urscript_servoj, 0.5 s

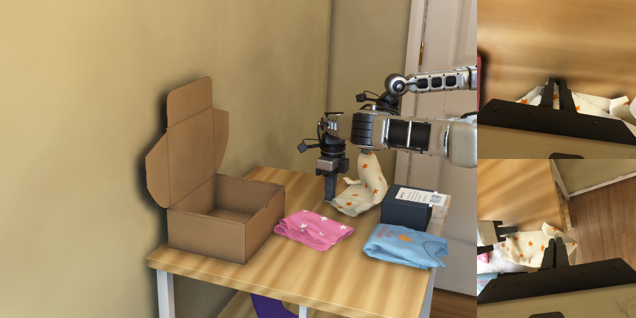R joints 88 46 -95 85 -86 63 21, 554 -201 100, 23 28 -93, 30 -93 -21, 2. L joints 82 -7 -104 37 96 -76 56, 553 -17 14, 0 0 -100, 19 -98 0, 11. Torso joints 361. Base. Camera -257 1237 652, 64 -69 -34, -74 -68 0
servoj([1.5365, 0.8061, -1.6502, 1.4777, -1.4978, 1.1005, 0.3653]) # right
rq_move(249) # right
servoj([1.4357, -0.1285, -1.8170, 0.6436, 1.6732, -1.3262, 0.9709]) # left
rq_move(229) # left
set_torso([0.361])
set_base([0.000, 0.000, 0.0000])

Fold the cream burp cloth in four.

servoj([1.5364, 0.8051, -1.6501, 1.4752, -1.4970, 1.1010, 0.3648]) # right
rq_move(255) # right
servoj([1.4248, -0.1569, -1.8158, 0.5978, 1.6717, -1.3314, 0.9548]) # left
rq_move(251) # left
set_base([0.000, 0.000, 0.0003])
